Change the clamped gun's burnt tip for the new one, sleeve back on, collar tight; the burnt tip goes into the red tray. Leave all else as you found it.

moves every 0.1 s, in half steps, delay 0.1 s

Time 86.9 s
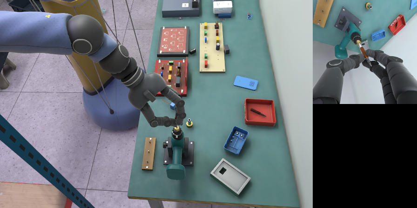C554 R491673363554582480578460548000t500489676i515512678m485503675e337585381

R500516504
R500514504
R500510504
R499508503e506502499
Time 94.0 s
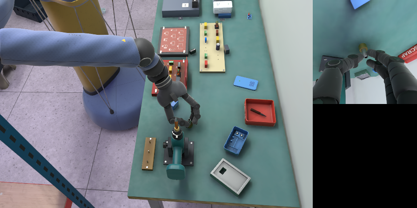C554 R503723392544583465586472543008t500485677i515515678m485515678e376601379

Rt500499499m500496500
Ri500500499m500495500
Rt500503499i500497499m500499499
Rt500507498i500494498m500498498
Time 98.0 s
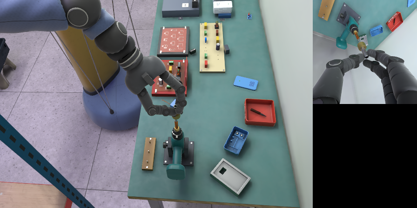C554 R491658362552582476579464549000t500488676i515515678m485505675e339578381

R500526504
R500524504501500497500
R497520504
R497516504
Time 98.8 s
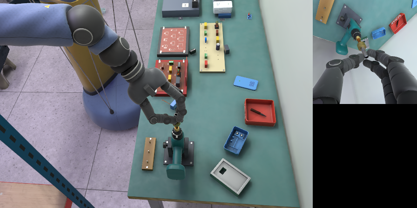C554 R491669362552582477579463549000t500488676i515514678m485505675e339582381

R498518505
R499520503
R499516503
R499512503
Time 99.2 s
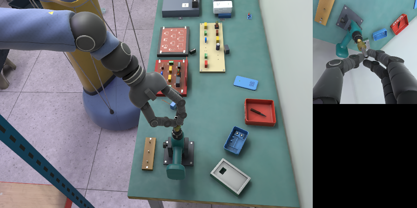C554 R491673362553582477579463549000t500488676i515514678m485505675e339583381

R499508503
R499508503
R499506503
R499506503
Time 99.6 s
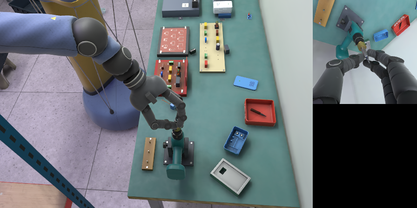C554 R491676362553582477579463549000t500488676i515514678m485505675e339584381

hold
hold
R499496503
hold
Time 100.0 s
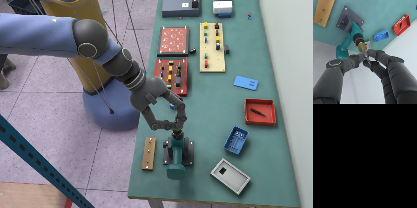C554 R491677362553582477579463549000t500488676i515514678m485505675e339585380

hold
hold
R499496503
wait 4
R499498503t500502499i500495498
R500500504t500499500i500501500
R502500504t500498500i500502500m500502500
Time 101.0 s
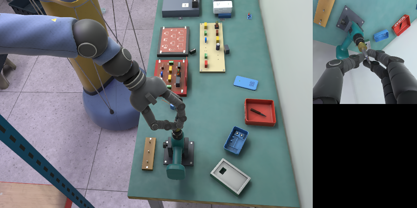C554 R491677362553582477579463549000t500488676i515515678m485505675e339585380

Rt500497500i500503500m500504500
Rt500496500i500503500m500505500
R499498503t500491500i500508500m500512501
Rt500489501i500508500m500515502
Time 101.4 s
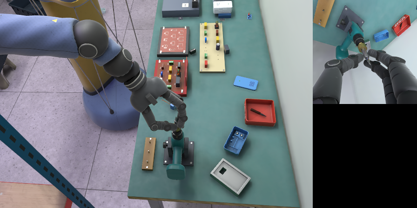C554 R491678362553582477579463549006t500485676i515518678m485508675e339585380

Ri500506500m500513502
Rm500508502
Rt500498500m500504501
hold
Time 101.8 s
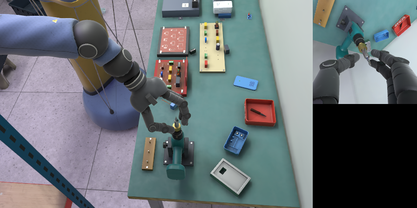C554 R491678362553582477579463549027t500475677i515525678m485523677e339585380

Rm500502500
R499496503499498503500
R499496503499494507500
R502496504502488512500
R502498504502482517500
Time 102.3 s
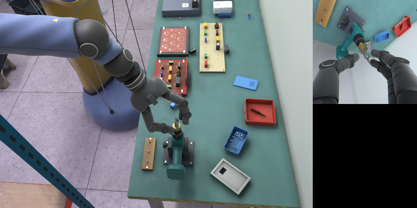C554 R491678362551583478579465551029t500474676i515525678m485525678e340584380

R502498504501478522500
R502498504502476524500
R503498505502474526500
R502500504502474529500
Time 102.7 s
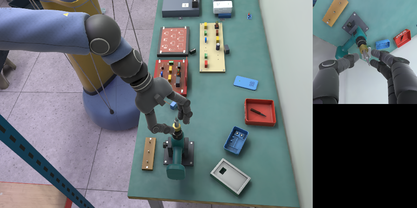C554 R491678362541590487574475562029t500474676i515525678m485525678e349580380

R502500504502474529500e583468503
R502500504502474529500
R502500504501474527500
R504500503501474527500
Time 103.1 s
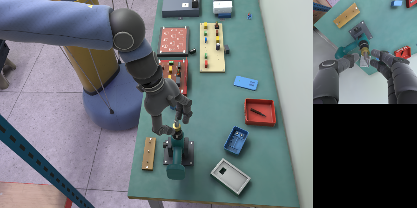C554 R491679363526596494565487574029t500474676i515525678m485525678e365574380

R504502503502478526500
R503506505502480521500
R500510504500484518500
R499510503500488513500
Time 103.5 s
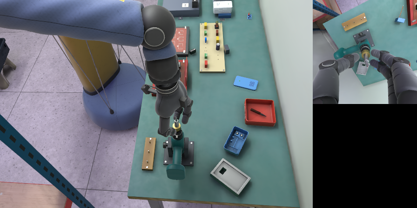C554 R491681363507600500551497586029t500474676i515525678m485525678e381570382

R501506502499494507500
R499502503
hold
hold
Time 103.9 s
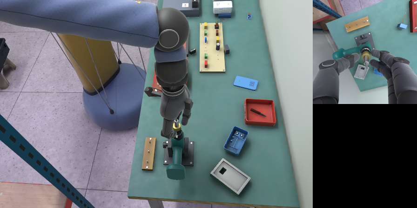C554 R491683363501600500546500589029t500474676i515525678m485525678e387570383

Ri500499500
Rt500505500i500495500m500496500
hold
R499496503498504501500i500495500m500496500
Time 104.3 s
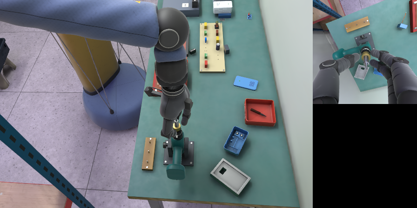C554 R491683363501600500546500589025t500476676i515523678m485524678e387570383

R497496504498512501500t500504500i500495500m500496500
R498498505500530500500t500504500i500494500m500496500
R498498505500548500500t500504500i500500499m500496500e506512499
R498498505500570500500t500499500i500501499m500496500
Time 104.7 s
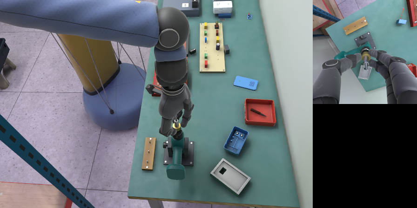C554 R491683364500600500560500580016t500480677i515519679m485519678e387570383

R498498505500588500500t500502499i500497499m500499500
R498498505500596500500t500508497i500492498m500496498e503524496
R498496505500598500500t500513495i500489497m500492497
R499496507500598500500t500514494i500489496m500490496
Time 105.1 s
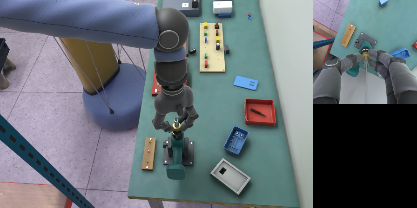C554 R491684364500600500596500527014t500481676i515517678m485518678e386574382

R499496507500596500500i500490497m500492497e508522498
R502496508500596500500t500513495m500492497
R502496508500598500500e506518499
R502496508500598500500e509514500
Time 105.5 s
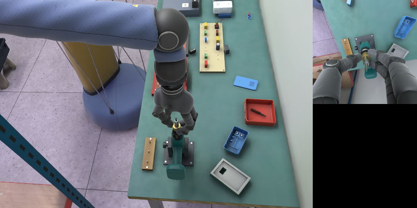C554 R491684365500600500590500456013t500482676i515517678m485517677e386578382

R504496507499596503500
R504496507500588500500e507506501
R503496505500574500500e512478505
R503494505500550500500e513468507
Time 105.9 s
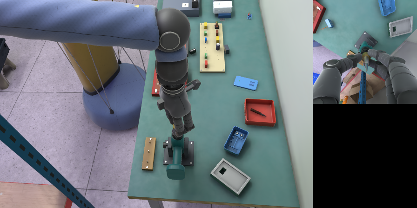C554 R491684365500600500541500409013t500482676i515517678m485517677e386579382

R503494505500524500500
hold
Ri500489496m500491497
hold
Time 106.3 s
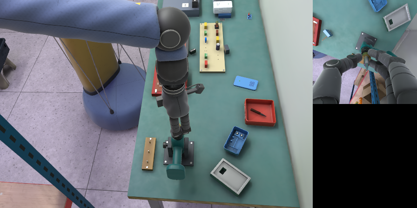C554 R491684365500600500525500403013t500482676i515517678m485518677e387575382

R499496503500500500500
hold
hold
hold
R499496503
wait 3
R500496504500498500500t500508497i500492497m500494498
R502494504500496500500t500502499i500498499m500498499e511492503
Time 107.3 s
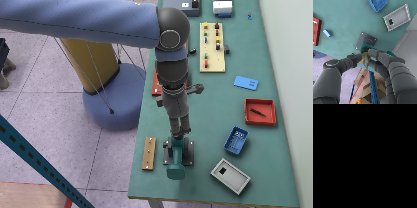C554 R491684365500600500525500403013t500482676i515517678m485517677e387575382

R502494504500494500500t500499500i500501500m500501500e512482505
R500496504500490500500t500498500i500502500m500502500e512484505
R500496504500474500500t500497500i500503500m500503500e509488504
R497494504500452500500t500496500i500505500m500504500
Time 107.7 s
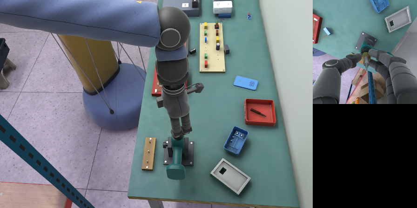C554 R491684365500600501532501405017t500480676i515519678m485519678e388571383

R496496502500428500500t500494500i500506500m500507500
R496498502499412498500e506488503
R496498500499404498500m500503500
R497494499500400500500e508478507
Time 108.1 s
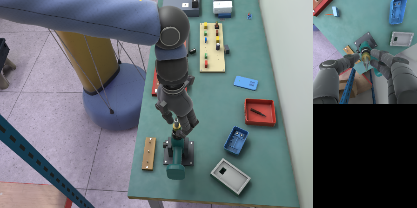C554 R491684365500600500578500437029t500474676i515525678m485526678e388568384

R497496499500404500500m500499500
R500496500500410500500e508498502
R498498501500412500500
R499496498500408500500
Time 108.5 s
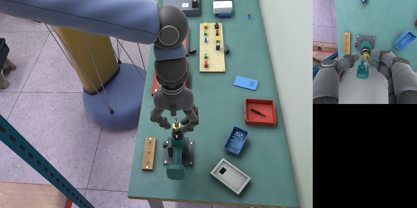C554 R491684364500600500600500503030t500474676i515525678m485525678e389564385

R500496500500402500500e515482508
R501496502500400500500
R501494502500402500500e517474511
R502496499500402500500
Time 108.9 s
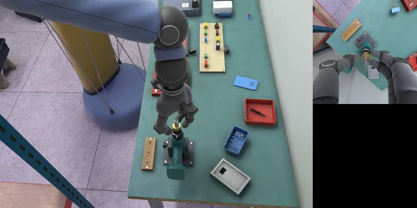C554 R491684364500600500572500569030t500474676i515525678m485525678e390560386

R502494499500400500500
R501496502502400499500e517478511
R502496504502402499500
R502496504499402498500
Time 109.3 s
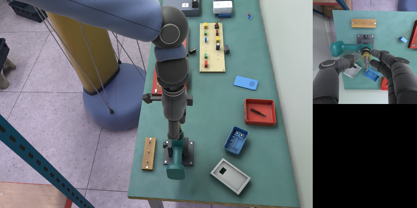C554 R491683363500600500506500600030t500474676i515525678m485525678e393554389

R502496504499398498500e524476515
R502496504500398500500
R503496505500402500500
R503496505499404498500
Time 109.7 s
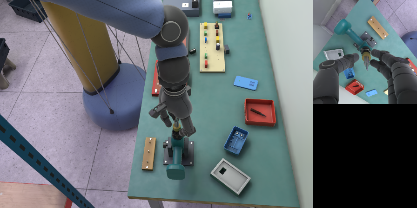C554 R492683364500600500435500576030t500474676i515525678m485525678e397547392

R500496504499404498500
R500494504500406500500
R499496507502406499500
R499498507502406499500
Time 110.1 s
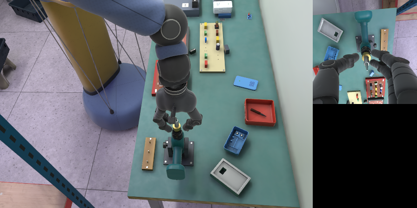C554 R493683364500600500401500515030t500474676i515525678m485525678e400543395

R498498505500406500500
R498496505500406500500
R498496505500406500500t500504500i500495499m500497500
R497496506499406498500i500494499m500496500
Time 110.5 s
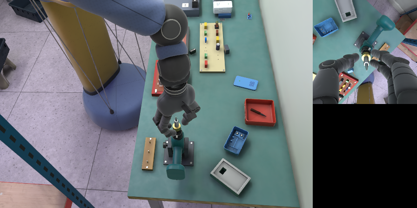C554 R493683365500600500415500447029t500474676i515525678m485525678e400543395

R497496506501406497500t500504500i500495500m500496500
R497496504500418500500t500504500i500496500m500496500e497522490
R497498504500434500500t500504500i500496500m500496500e493536483
R497498504500460500500t500504500i500495500m500496500
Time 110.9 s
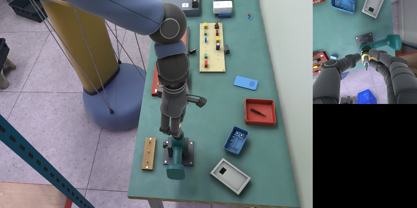C554 R492683365500600500465500406019t500479676i515519678m485521678e398543394

R499496503500484500500t500504500i500501500m500501500e502516495
Rt500503499i500498499m500499500
Rt500507497i500494498m500495498
Rt500508496i500492497m500493497
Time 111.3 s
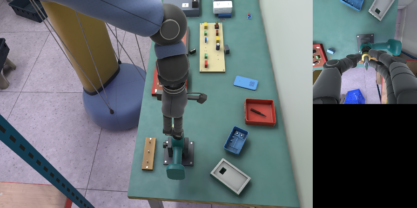C554 R492683365500600500477500403016t500481677i515519678m485520678e397546392

R501498502500510500500e501520493
R502496504500524500500t500508497i500492498m500494498e498530488
R501496502500552500500t500509497
R503496501500580500500m500493499
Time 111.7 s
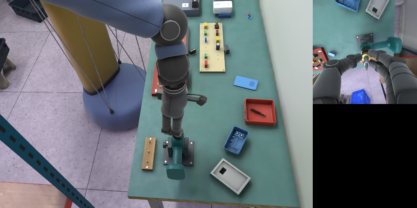C554 R492683365500600500464500407014t500482676i515517678m485518677e396549391

R504496503498596501500
R503496501498600501500t500511496i500492497m500492498e499534489
R503498501500602500500t500512495i500490496m500491496
R503498501500602500500
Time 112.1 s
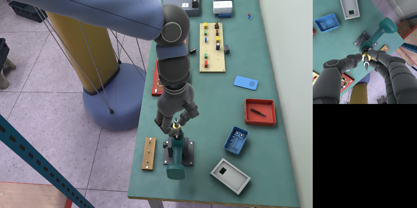C554 R492683365500600500412500453013t500482676i515517678m485518678e393555388

R500498500500600500500e497532490
R500498500498600501500m500491497
R500496500498600501500
R500496500500600500500
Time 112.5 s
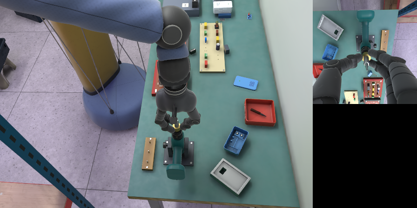C554 R493684364500600500404500527013t500483676i515517678m485518677e391561386

R498496501500600500500e496526493
R498498501498600501500
R498496501498598501500
R496496502500596500500
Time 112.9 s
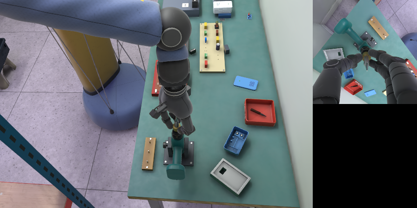C554 R492684363500600500448500586013t500483676i515518678m485518677e390567384

R497498504500596500500e497524495
R497498504498596501500
R497496504498596501500
R497498504500598500500e495524496
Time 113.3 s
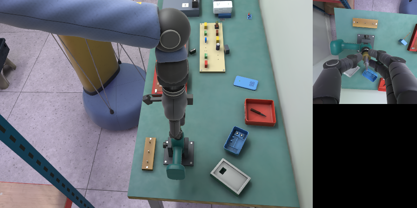C554 R491684363500600500518500598013t500482676i515517678m485517677e388571383

R498498505500598500500
R498496505498596501500
R498498505498596501500e501520497
R499498507500596500500
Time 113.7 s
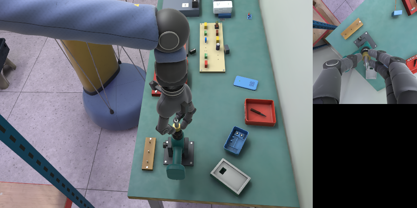C554 R491684364500600500579500561013t500482676i515517678m485517677e386576382

R499496507500596500500
R499496507500596500500e504520498
R501498506500596500500
R502498508500596500500
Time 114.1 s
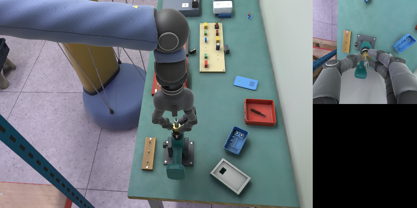C554 R491684364500600500600500494013t500482676i515517677m485517677e385579381

R502496508500596500500e506520499
R502498508501596502500e512514501
R504498507501596502500e507512501
R504496507498592501500e510504502
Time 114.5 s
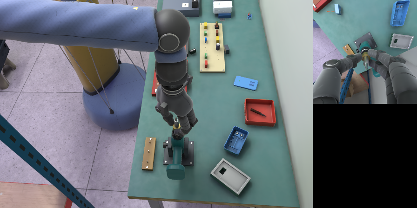C554 R491684365500600501570501429013t500482676i515516677m485517677e386582381

R503496505498578501500e509478504
R503498505500556500500e510464506
R501496506500528500500
hold
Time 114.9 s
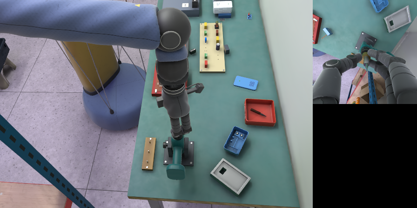C554 R491684365500600500527500404013t500482676i515517677m485517677e387578382

hold
hold
R499496503500500500500
hold
hold
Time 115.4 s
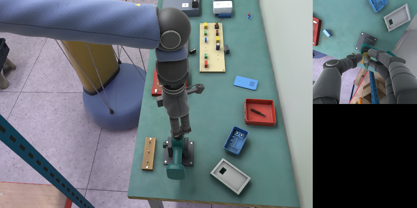C554 R491684365500600500525500403013t500482676i515517677m485517678e387577382

hold
R499496503500500500500
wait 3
R500496504500498500500t500509497i500492498m500493498
R500496504500496500500t500504499i500497499m500497499e508492502
R500496504500494500500t500499500i500501500m500501500e511490503
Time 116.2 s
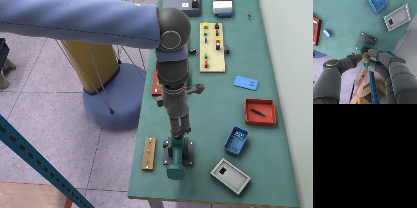C554 R491684365500600500526500403013t500482676i515517678m485518678e387577382

R500498504500488500500t500498500i500502500m500502500
R500498504500472500500t500497500i500503500m500503500
R499496503499454498500t500496500i500503500m500504500
R499496503501432497500t500494500i500506500m500506500e504488503
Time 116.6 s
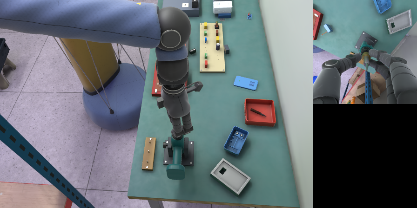C554 R491684365499600500541500409019t500479676i515520678m485520678e387575382

R496496502502414499500m500505500
R496496502500406500500m500503500
R496498500500406500500
R497496499500404500500t500499500e512484505
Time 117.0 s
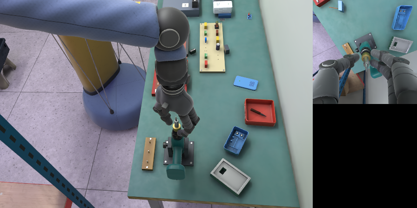C554 R491684365500600500587500451029t500474676i515525678m485525678e387572383

R498496501500402500500
R500496500500402500500e510482506
R499496498500402500500
R500496500500402500500e513482507
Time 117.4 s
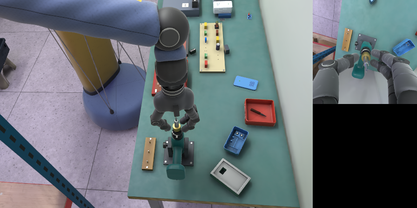C554 R491684364500600500598500522030t500473676i515526678m485526678e388567384

R500496500500402500500
R503494501501400497500e515480508
R501496502502400499500
R503496501499402498500
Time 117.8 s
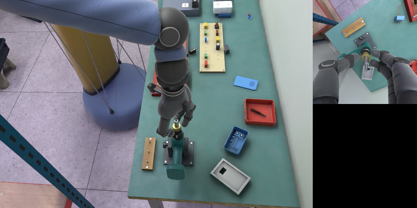C554 R491684364500600500556500583030t500473676i515526678m485526678e390562385

R501498502499402498500e516480509
R503496501500400500500
R504494503500400500500
R502496504500402500500e520478512
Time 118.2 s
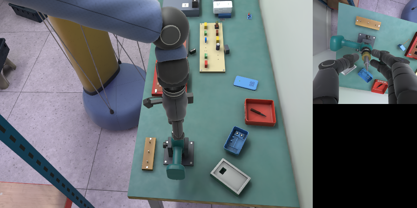C554 R492684363500600500485500599030t500473676i515526678m485526678e392557388

R502496504499402498500
R503496505501400497500e521474514
R501494506502396499500
R501494506500396500500
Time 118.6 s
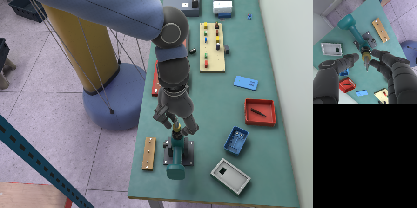C554 R493684364500600500421500562030t500473676i515526678m485526678e396550390

R501496506499398498500
R498498505499400498500
R498496505500404500500
R498494505500406500500
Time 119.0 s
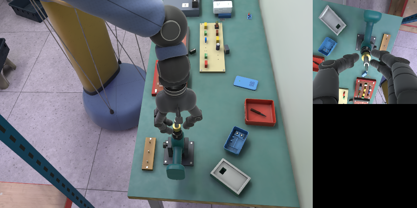C554 R493684364500600500401500490030t500473676i515526678m485526678e399544394

R498496505500406500500
R498498505502406499500t500504500i500495500m500496500
R497498506502404499500
R496496505500408500500t500504500i500495500m500496500e498518492
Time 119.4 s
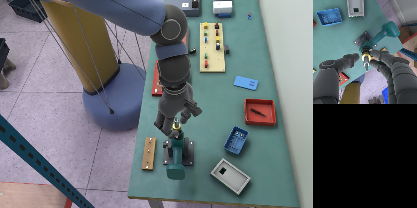C554 R493684365500600501431500427026t500475676i515524678m485524678e400543394

R497496504499424498500t500504500i500495500m500496500e493526488
R498498505500446500500t500504500i500495500m500496500e492532486
R497498504500472500500t500504500i500495500m500496500
Rt500504500i500499500m500496500
